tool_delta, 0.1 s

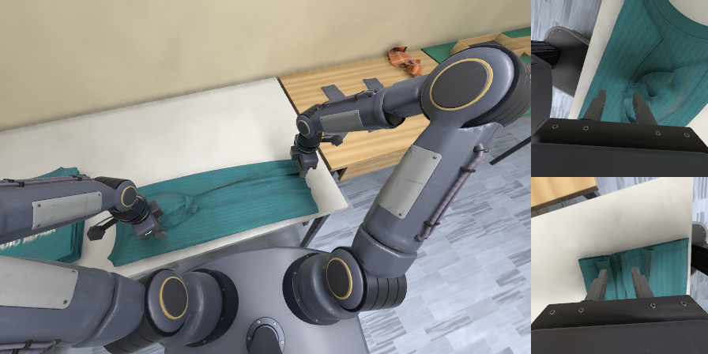R 125 617 408, 0 100 0, 14 0 -99, 40. L -315 613 194, 0 100 0, -60 0 80, 44. Base. Camera 689, 0 86 52, 100 0 0

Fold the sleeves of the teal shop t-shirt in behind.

R500510501500500513500 L492509499500500481500 B500500500
